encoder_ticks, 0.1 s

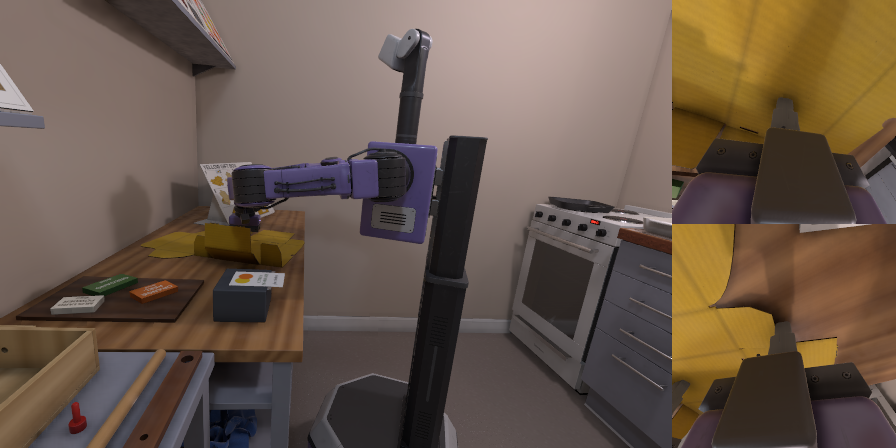R joints 84 16 81 44 -58 -95 50, 656 -172 20, 0 0 -100, 11 -99 0, 0. L joints 82 22 85 81 -67 -97 21, 536 56 15, 1 0 -100, -93 -36 -1, 0. Torso joints 685. Base. Camera -32 972 377, 26 -94 -23, -96 -28 7
3009,2234,2973,2551,1392,969,2620,0,2978,2298,3016,2972,1282,946,2284,0,685,0,0,2048

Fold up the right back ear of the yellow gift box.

3005,2219,2975,2532,1392,969,2616,0,2964,2293,3012,2958,1273,957,2274,0,685,0,0,2048
